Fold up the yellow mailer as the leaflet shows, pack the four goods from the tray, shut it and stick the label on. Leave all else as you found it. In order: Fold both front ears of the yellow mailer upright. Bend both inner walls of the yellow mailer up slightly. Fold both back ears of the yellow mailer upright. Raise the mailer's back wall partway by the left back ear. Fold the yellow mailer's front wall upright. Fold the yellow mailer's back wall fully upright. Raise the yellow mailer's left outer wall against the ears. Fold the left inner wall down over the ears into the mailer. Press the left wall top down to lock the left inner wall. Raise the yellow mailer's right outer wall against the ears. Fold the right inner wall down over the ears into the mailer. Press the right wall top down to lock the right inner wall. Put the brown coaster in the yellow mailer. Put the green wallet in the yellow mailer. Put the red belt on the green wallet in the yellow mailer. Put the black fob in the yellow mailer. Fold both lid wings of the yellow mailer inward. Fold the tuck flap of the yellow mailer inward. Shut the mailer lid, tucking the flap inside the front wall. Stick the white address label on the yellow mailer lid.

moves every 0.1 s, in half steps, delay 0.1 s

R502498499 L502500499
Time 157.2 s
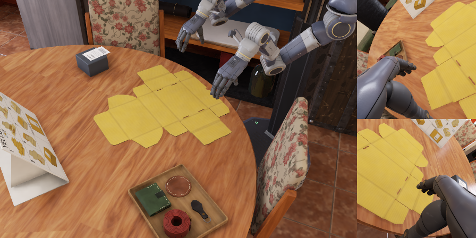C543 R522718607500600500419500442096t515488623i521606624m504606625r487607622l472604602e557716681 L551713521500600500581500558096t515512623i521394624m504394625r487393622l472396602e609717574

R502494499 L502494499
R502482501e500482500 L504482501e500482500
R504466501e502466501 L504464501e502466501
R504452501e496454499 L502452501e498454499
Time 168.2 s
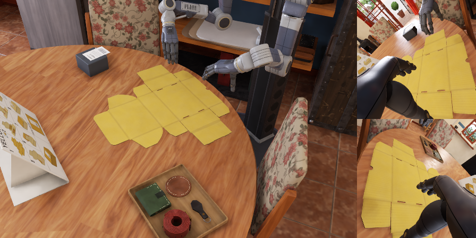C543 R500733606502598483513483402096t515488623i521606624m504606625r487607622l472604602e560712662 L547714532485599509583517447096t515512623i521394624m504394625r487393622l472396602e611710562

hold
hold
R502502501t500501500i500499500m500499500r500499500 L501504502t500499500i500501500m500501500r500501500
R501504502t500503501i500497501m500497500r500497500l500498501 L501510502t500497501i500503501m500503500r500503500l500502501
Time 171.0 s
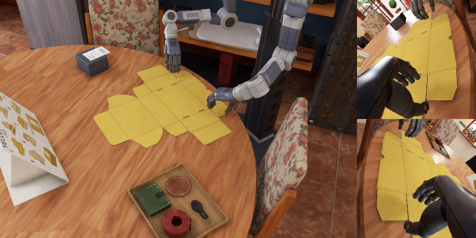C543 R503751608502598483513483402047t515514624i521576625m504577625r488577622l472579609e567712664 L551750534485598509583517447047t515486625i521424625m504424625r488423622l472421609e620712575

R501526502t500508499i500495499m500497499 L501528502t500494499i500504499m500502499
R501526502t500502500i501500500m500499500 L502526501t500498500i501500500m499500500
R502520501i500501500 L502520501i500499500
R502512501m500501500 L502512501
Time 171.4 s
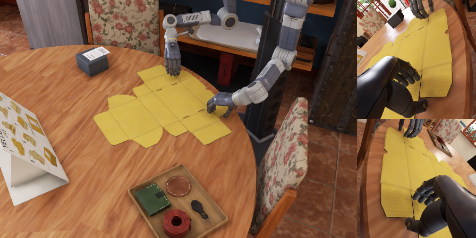C543 R503756608502598483513483402040t515519624i521574625m504575625r488577622l472579609e567712664 L551756534485598509583517447041t515482624i521426625m504425625r488423622l472421609e620712575

R502506501
Lt499501500m501500500
hold
hold
R509502492t499498500 L492504512t499502500
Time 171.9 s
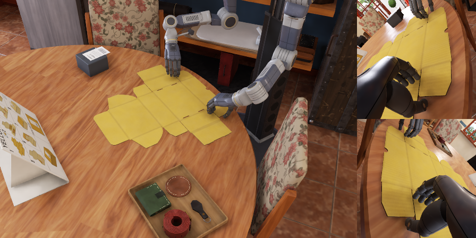C543 R503757608502599483513483402041t515519624i521576625m504575625r488577622l472579609e567712664 L551757534485599509583517447042t515481624i521424625m504424625r488423622l472421609e620712575

R516502482 L488502521
R517502478 L487502525
R516502482 L490502522
R512502489 L494502515
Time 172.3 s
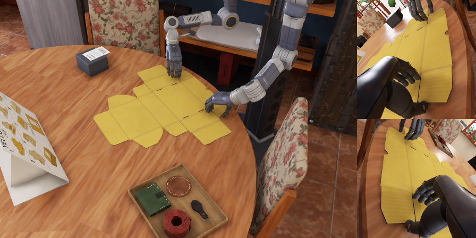C543 R505757605502599483513483402045t514516624i521576625m504575625r488577622l472579609e568712664 L549757537486599509583517447045t514484624i521424625m504424625r488423622l472421609e621712576

R507502496t502503500 Lt502497500
R505494497t504505500 L500494506t503495500
R505484497t505506500 L500484506t504494500
R505474497t505508500 L500474506t504493500
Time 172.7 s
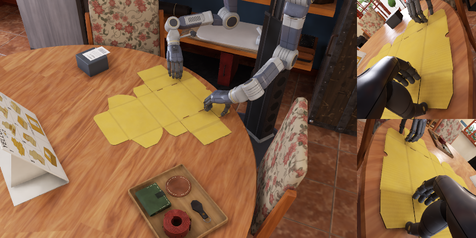C543 R506756604502599483513483402047t512513624i521576625m504575625r488577622l472579609e568712665 L548756539486599508583517447048t513487624i521424625m504424625r488423622l472421609e621712577

R507468496t505509500 L500470508t504491500
R510468493t504510500 L497468512t505490500
R512466489t504511500 L494466515t505490500
R515464484t505512499 L490464522t505489499
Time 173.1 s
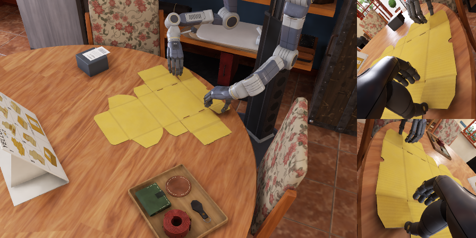C543 R506750603502599483513483402048t514513625i521576625m504575625r488577622l472579609e568712665 L548751539485599509583517447048t513487625i521424625m504424625r488423622l472421609e622712577

R513466485t505513499 L490466520t505488499
R497488510t505513499 L507488496t505487499
R479514538t504512499 L524514465t505488499
R473532542t502506499 L529532458t503493499
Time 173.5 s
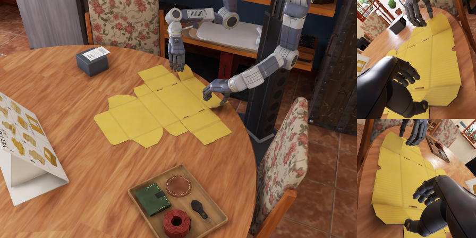C543 R507745602502599483514483402040t516520625i521576625m504575625r488577622l472579609e568712665 L547745541486599508583517447041t516481624i521424625m504424625r488423622l472421609e621712577

R480538532t498495500 L521538469t498504500
R492540514t497492500 L510540488t497507500
R501536502 L502536501t497507501
R505522497 L500522506
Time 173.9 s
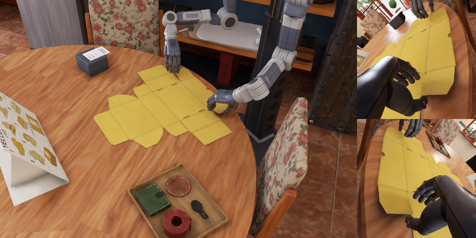C543 R503753609502598483513482402039t517522624i521576625m504575625r488577622l472579609e567712664 L551753534485598509583518447039t517478624i521424625m504424625r488423622l472421609e620712575

hold
hold
hold
hold
R515498484 L491498518
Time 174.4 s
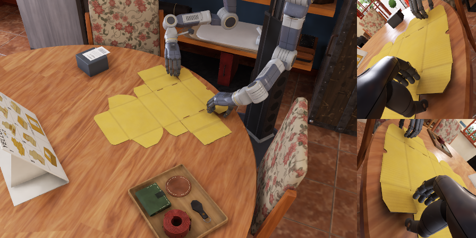C543 R503756608502598483513483402042t515518624i521576625m504575625r488577622l472579609e567712664 L551756535485598509583517447043t515482625i521424625m504424625r488423622l472421609e620712575

R529494465 L479494536
R532474459500504500500 L475474543500496500500
R527456462500508500500 L476456541500492500500
R524458461500514500500 L474458540500486500500
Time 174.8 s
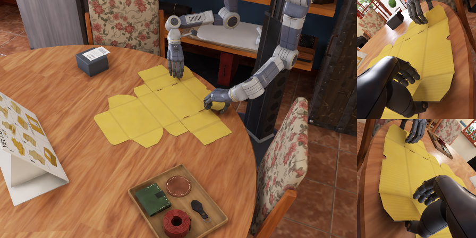C543 R507753602502599483512483402043t515517624i521576625m504575625r488577622l472579609e570712665 L547753540485599509584517448044t514483625i521424625m504424625r488423622l472421609e622712578

R524470459500518500500t501502501 L474470540500482500500
R525482457500522500500 L471482542500478500500t501498499
R525490455498526499500 L469492541500474500500
R525500455498528501500t501503500 L469502541499472502500t502497499
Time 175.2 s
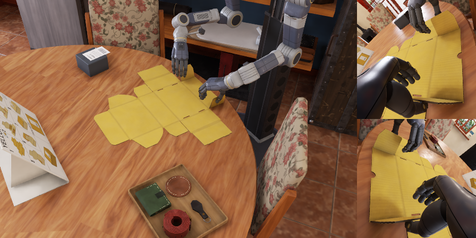C543 R512746593500599483499483401044t514516625i521576625m504575625r488577622l472579609e573711668 L541746549485599507590516460044t514483625i521424625m504424625r488423622l472421609e627711582

R525512457499526502500 L470510539499474502500
R521520462499524502500 L476520535501476502500t502497500
R519528470498520499500t501503500 L479528529501480502500
R515534477498512499500 L485534523500488500500
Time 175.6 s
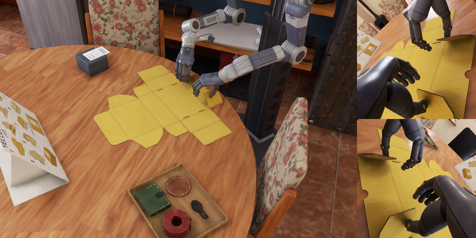C543 R517749584496599483480483403043t514517625i521576625m504575625r488577622l472579609e576710671 L534749557483599504596517478043t515482624i521424625m504424625r488423622l472421609e632710586

R511534484500506500500 L489534516498494499500
R506524493t501502499 L495524509
R501508498 L499508502t501499501
R488498497500498500500 L494498492502502501500t501499501
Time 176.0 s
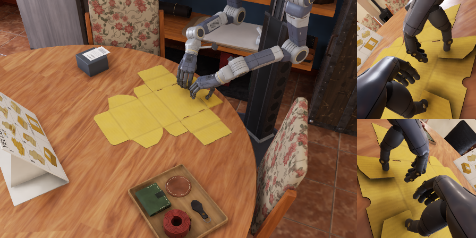C543 R519754580495598483474483405042t514518625i521576625m504575625r488577622l472579609e576710672 L532754560483599502597517484042t515481624i521424625m504424625r488423622l472421609e634710586

R471486494498496499500t502501500 L482486476502504501500
R438474493498494501500t502501500 L468476445499508502500
R412470496498492501500t501499500i500501500m500501500l500501500 L460470420499508504500t500501500m500499500l500499500
R398478516496494501500 L473476399500506506500t500502500
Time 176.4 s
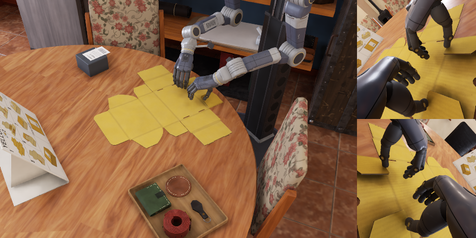C543 R512752579496598483477482404041t516519624i521576625m504575625r488577622l472579609e571711668 L528752554483599503597517481042t516481625i521424625m504424625r488423622l472421609e628711581

R395486541491498502500t499497500i500502500m500502500r500501500 L495486386502502509500t499503500i500498500m500498500r500499500
R400492567486502504500i500501500l500501500 L520492381502496513500l500499500
R405494583484506504500t499497500i500502500m500502500r500502500l500502500 L537494379503494518500t499503500i500498500m500498500r500498500l500498500
R409498593482510503500 L547498380503490518500
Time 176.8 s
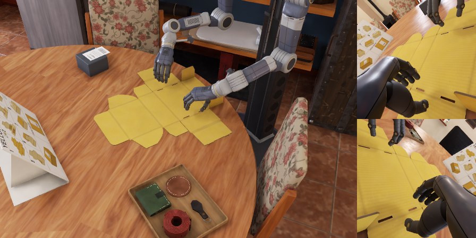C543 R489748586495597477479476405045t516517624i521577625m504577625r488577622l472579609e560712663 L525749530477597505595524480045t516483625i521423625m504422625r488423622l472420609e618712571

R409502593482512505500t499497500i500502500m500502500r500502500l500502500 L549502381501486517500t500502500i500498500m500498500r500498500l500498500
R416508588484516506500 L549508387501484517500
R427512581486516506500r500502500 L545512401502486515500t500501500r500498500
R448520560491512504500r500501500 L533518428501488511500
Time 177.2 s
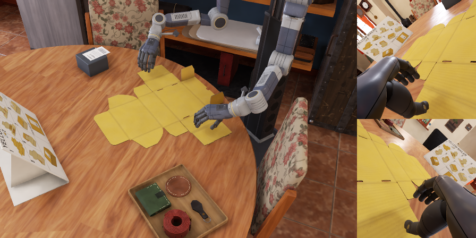C543 R469749606489593465472463412049t515514624i521579625m504579625r488579622l472582609e554712662 L535749504463593504592537489050t515485625i521421625m504420625r488421622l472418609e613711563

R471526537493508502500 L520524458500492506500
R489524518 L509524482
R499516504 L503516497
R500508500 L501508502
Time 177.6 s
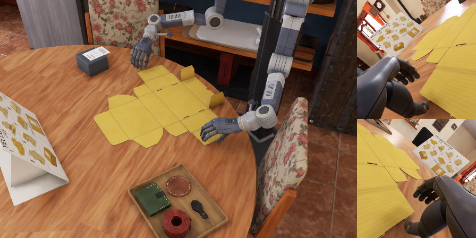C543 R461754615485590460467457416050t515514624i521579625m504580625r488580622l472582609e550711662 L539754493458591503590542495050t515486625i521420625m504420625r488420622l472418609e612710557

hold
hold
Rt500499501 Lt500502500
R502500499 L499502504
R507502490 L495502511
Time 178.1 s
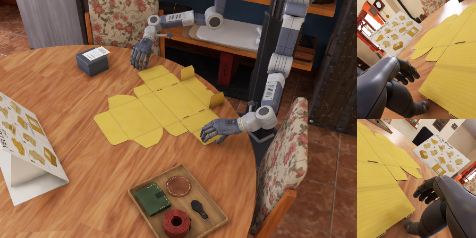C543 R461755615485591460467458416050t515515624i521579625m504580625r488580622l472582609e550711662 L539755493458591503591542495050t515485625i521420625m504420625r488420622l472418609e612710557

R512502480 L489504518
R515502477 L488504521
R516502482 L488504521t501502499
R512502489 Lt502502500
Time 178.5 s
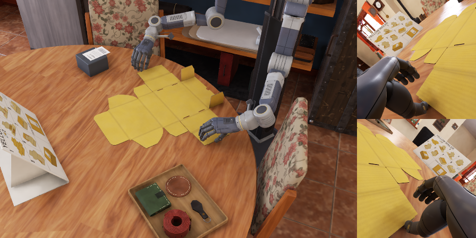C543 R463754612484591461467458416050t514514625i521579625m504580625r488580622l472582609e551711662 L538755496458591502591542495050t513485624i521420625m504420625r488420622l472418609e612710559

Rt503499500 L497502510t504501500
R505496495t505500500 L500496506t505500500
R505488495t506501500 L498488506t506499500
R505476495t507502500 L498476506t507498500
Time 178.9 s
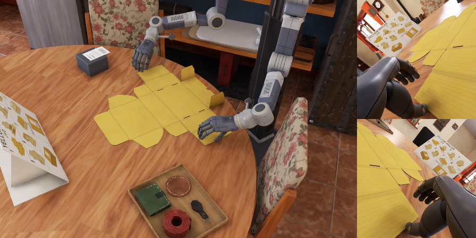C543 R463754611484591461467458416053t511511624i521579625m504580625r488580622l472582609e552711662 L537754497459591502591541495054t512489624i521420625m504420625r488420622l472418609e612710560

R507470496t507504500 L497468510t507496501
R510468493t507505500 L497468512t507494501
R512468489t507506500 L496468515t507493501
R513466485t508507500 L493468519t507492500
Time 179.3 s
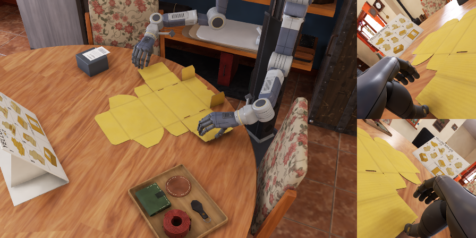C543 R464749610484591461467458416055t512509624i521579625m504580625r488580622l472582609e553711662 L536749497458591502591542495056t513491624i521420625m504420625r488420622l472418609e612710561

R516468482t508508500 L488468520t508491500
R516470480t509509500 L487470523t509490500
R519472478t509510499 L486472527t509489500
R519476476t509511499 L484476527t510489500
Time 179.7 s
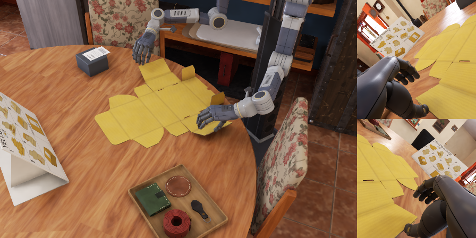C543 R465741608484591461467458415055t513509624i521579625m504580625r488580622l472582609e554712662 L535742500459591502591541495055t512490624i521420625m504420625r488420622l472418609e613711562

R514486481t509510499 L488486520
R492510514t508509500 L510510486t509490499
R466532544t503505500r500499500 L526532453t504494499r500501500
R455528527502496499500t499500500i500499500m500499500 L506528450501504498500t500499500i500501500m500501500e489490451
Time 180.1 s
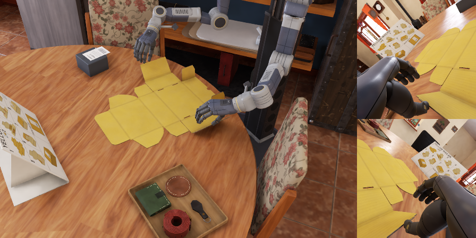C543 R466739607484591461467458415047t519517624i521579625m504580625r488580622l472582609e554712662 L535739501459591502591541494048t518483625i521420625m504420625r488419622l472418609e613711562

R457510492507490498500t495497500i500500501m500501500r500498500l500498500 L475510464498510493500t495503500i500500501m499500500r500502500l500502500
R465504455513478498500t496497500i500498500m500498500e420478496 L446504485498520487500t495503500i500502500m500502500
R472508430518470497500t497499501i500497500m500497500r500498500l500498500 L424506505497530482500i500503500m500503500r500502500l500502500
R489510414520462497500t499504500m500499500 L415510528495538482500t499496500i500502500m500501500
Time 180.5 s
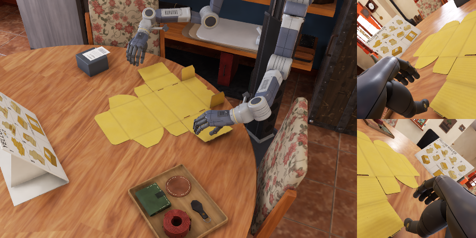C543 R457743606489593465474463411047t517517624i521579626m504580625r488579622l472580609e541709661 L530743493464593505592537487047t517483624i521421626m504421625r488421622l472420609e608707550

R510514405520458497500t499501500m500498500r500498500l500498500 L416514547493542481500t500499500i500502500m500502500r500502500l500502500
R525524413519460499500t500504500i500497500 L430524557492540483500t500495500i500503500
R529534429516464501500t500499500i500499500 L449534556494536486500t499501500i500501500
R525538457510476501500 L472540540496524491500
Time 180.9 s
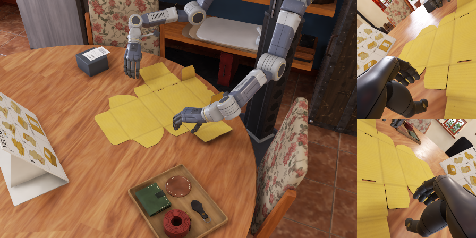C543 R458748587500597478501478403042t515519624i521576625m504577625r488577622l472579609e524701654 L513748501480597509588522458042t515481624i521424626m504423625r488423622l472421609e596699539

R516536482504490501500i500501500 L490536522497512497500
R510528495 L499528510498504499500
R504518499499498502500 L501518504t500501500
L501508502
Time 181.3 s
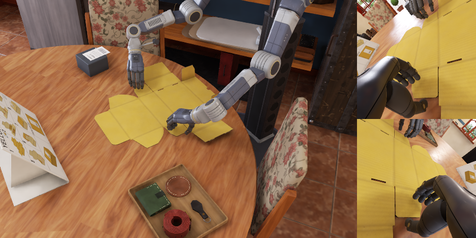C543 R461756581502598483513483402042t515518624i521575625m504576625r488576622l472578609e520697650 L509756507486599509583517447043t515482624i521424626m504424625r488423622l472422609e590695537

R501502502500500500500
hold
hold
R510500493t499499501 L499502512
R519500485 L495502524
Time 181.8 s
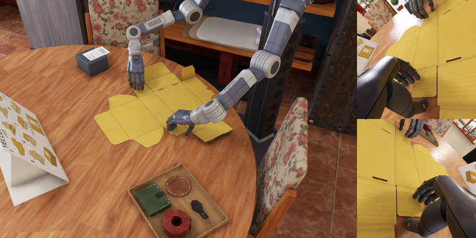C543 R461757581502599483513483402042t515519624i521576625m504576625r488576622l472578609e520697649 L509757507486599509583517447043t515482624i521424626m504424625r488423622l472422609e590695537

R520502481 L492502527t501500501
R515502484 L491502523
R512502489t502502500
L500504508t503497500
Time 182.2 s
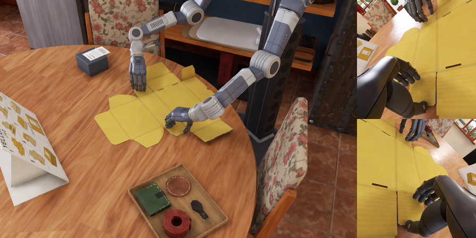C543 R464756578502599483513483402045t513515625i521576625m504576625r488576622l472578609e522698649 L507756511485599509583517447046t513485625i521424626m504424625r488423622l472422609e590696539

R505494497t504505499 L502496507t503495500
R507484498t504506499 L502486507t504494500
R505474497t505508499 L500474506
R507468496 L498468508t504492499
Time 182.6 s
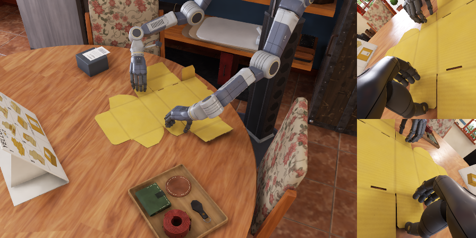C543 R465755577502599484514483402048t513512624i521576625m504576625r488576622l472578609e522698649 L507756512486599509583517447048t513487625i521424626m504424625r488423622l472422609e591697540

R510466495t505510499 L497466512t504490499
R512466489t505511499 L494466515t505489499
R513464483t505512499 L490464520t505489499
R513466483t505512499 L492466521t505488499
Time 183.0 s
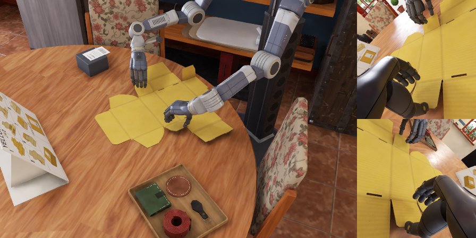C543 R466748576502599483513483402047t514513624i521576625m504576625r488576622l472578609e523699649 L506749513485599508583517447048t514487625i521424626m504424625r488423622l472422609e591698541

R497488510t505513499 L508488494t505487498
R479514538t504512499 L526514466t504488498
R473532544t502506500 L529530458t502493499
R480536532t498496501 L523538469t498504501
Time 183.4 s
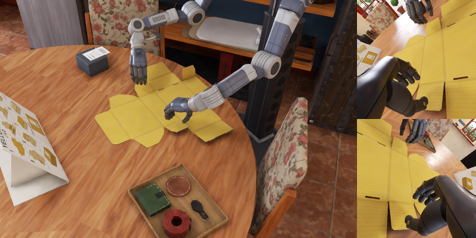C543 R464746578502599483514483402036t518525623i521576625m504576625r488576622l472578609e522699650 L507746511486599509583517447037t518476623i521424626m504424625r488423622l472422609e592697540

R494538515t497492501 L512540489t497507501
R502536501t497493500 L501536502t497507501
R505522497t498496500 L498520506
hold
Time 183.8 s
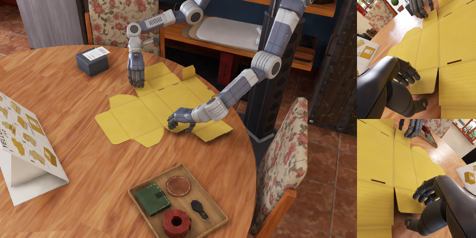C543 R462755581502598483513483402041t516519624i521576625m504576625r488576622l472578609e521698650 L510755507485598509583517447041t516480624i521424626m504424625r488423622l472422609e591696538

hold
hold
hold
R515498484 L492498521
R528494466 L481494538
